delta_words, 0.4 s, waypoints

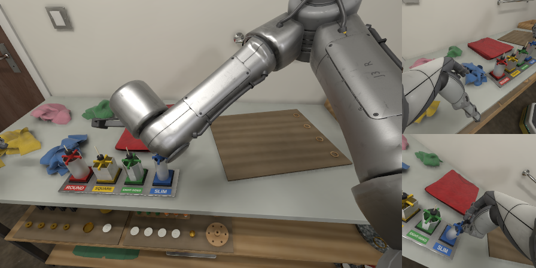R -125 373 390, -4 100 4, 4 -3 100, 9, tips 16 38 134, 25 63 135, 6 63 135, -12 47 60. L -622 390 354, 48 87 -15, -30 0 -96, 104, tips 9 10 133, 25 -112 135, 7 -113 135, -11 -113 131. Base. Head -15 40. Camera 537, 0 64 77, 100 0 0

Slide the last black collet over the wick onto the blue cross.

R right 1 down 10 away 1 tipaway 0 close 9t497510497i499494498m501496498r500500500 L right 0 B500500500
